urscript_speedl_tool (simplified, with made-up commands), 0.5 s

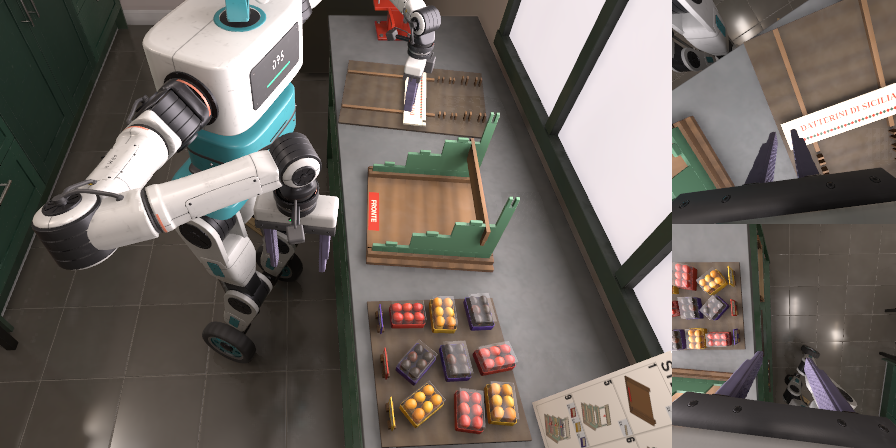R -41 746 490, 0 100 0, -99 0 11, 76. L 251 905 1156, 0 100 -1, 32 0 95, 25. Base. Camera 1816, 3 79 61, 100 -4 0

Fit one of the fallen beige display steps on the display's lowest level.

right: speedl(in_tool([0.000, 0.000, 0.000, 0.00, 0.00, 0.00]), a=5)
right: rq_move(103)
left: speedl(in_tool([0.068, 0.091, 0.058, 0.00, 0.01, -0.38]), a=5)
left: rq_move(205)
set_base([0.000, 0.000, 0.000])
